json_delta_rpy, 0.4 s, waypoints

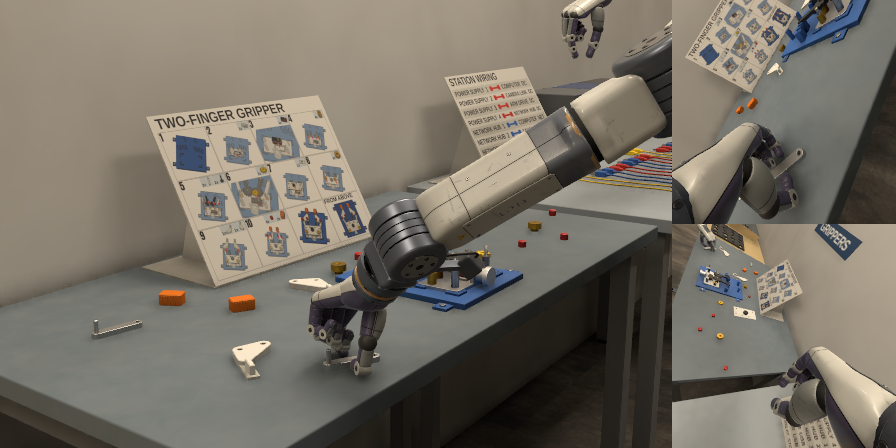R 340 -500 1131, 0 0 -100, 82 58 0, 8, tips 15 30 125, 15 64 126, 6 44 74, -10 40 66, -21 39 59. L 519 544 797, 19 10 -98, -68 73 -5, 13, tips 17 -27 106, 18 -67 108, 6 -43 74, -10 -40 66, -21 -39 60. Base. Camera 172 1510 1233, 34 -91 -24, -94 -34 -2

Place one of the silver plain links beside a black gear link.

{"right": {"position": {"x": 0.4, "y": 0.2, "z": -0.1}, "thumb": {"thumb_x": -0.1, "thumb_y": 0.1, "thumb_z": 0.0}, "index": {"index_x": -0.2, "index_y": -0.1, "index_z": -0.1}, "middle": {"middle_x": -0.1, "middle_y": 0.1, "middle_z": 0.2}, "ring": {"ring_x": -0.1, "ring_y": -0.1, "ring_z": 0.0}, "little": {"little_x": 0.3, "little_y": 0.0, "little_z": 0.0}}, "left": {"position": {"x": -0.1, "y": 0.2, "z": -0.9}, "rotation": {"roll": 0.1, "pitch": 0.0, "yaw": 0.0}, "grip": 0.07, "thumb": {"thumb_x": -0.1, "thumb_y": -5.2, "thumb_z": 0.7}, "index": {"index_x": 0.0, "index_y": 5.0, "index_z": -0.1}, "middle": {"middle_x": 0.0, "middle_y": -0.2, "middle_z": -0.3}, "little": {"little_x": 0.3, "little_y": 0.0, "little_z": -0.7}}, "base": {"forward": 0.0, "left": 0.1, "turn_left": 0.0}}
